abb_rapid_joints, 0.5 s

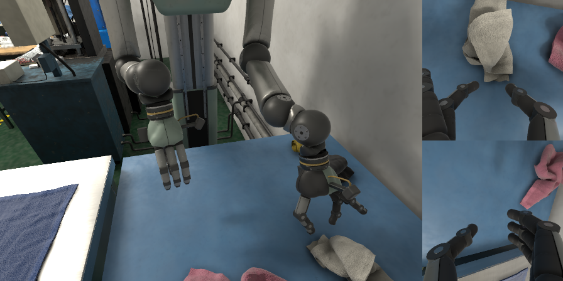R joints 1 2 -14 110 -9 -88 15, 525 -126 981, 37 6 -93, 92 14 37, 50, tips 0 -35 145, 23 32 146, 0 33 147, -23 33 146. L joints 22 -10 -3 68 37 -60 66, 677 200 904, 43 12 -89, 15 -99 -6, 43, tips 0 31 145, 23 -98 133, 0 -30 148, -23 -101 130. Torso joints 936. Base. Camera 904 -99 1378, -77 14 -62, 19 98 -2
T_ROB_R: MoveAbsJ [0.6,2.1,-14.3,110.3,-8.8,-88.5,14.6], vmax, fine, tool0;
T_ROB_R: g_MoveTo 49.6;
T_ROB_R: Set_thumb [0.0,-34.5,145.3];
T_ROB_R: Set_index [23.0,32.3,146.3];
T_ROB_R: Set_middle [0.0,32.8,146.6];
T_ROB_R: Set_ring [-23.0,33.3,146.4];
T_ROB_L: MoveAbsJ [21.9,-10.3,-3.4,68.2,36.8,-59.7,66.3], vmax, fine, tool0;
T_ROB_L: g_MoveTo 43.5;
T_ROB_L: Set_thumb [0.0,30.7,145.0];
T_ROB_L: Set_index [23.0,-98.1,133.2];
T_ROB_L: Set_middle [0.0,-30.4,147.6];
T_ROB_L: Set_ring [-23.0,-100.8,130.4];
Set_torso [936.0];
Set_base [0.0,0.0,0.0];

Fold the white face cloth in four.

T_ROB_R: g_MoveTo 50.0;
T_ROB_R: Set_thumb [0.0,-35.0,145.0];
T_ROB_R: Set_index [23.0,33.0,146.2];
T_ROB_R: Set_middle [0.0,33.0,146.4];
T_ROB_R: Set_ring [-23.0,33.4,146.3];
T_ROB_L: MoveAbsJ [23.5,-10.8,1.5,63.9,30.4,-56.7,67.3], vmax, fine, tool0;
T_ROB_L: g_MoveTo 50.0;
T_ROB_L: Set_thumb [0.0,34.9,144.5];
T_ROB_L: Set_index [23.0,-102.7,129.3];
T_ROB_L: Set_middle [0.0,-32.9,146.5];
T_ROB_L: Set_ring [-23.0,-102.3,129.1];
Set_base [0.0,0.1,0.0];
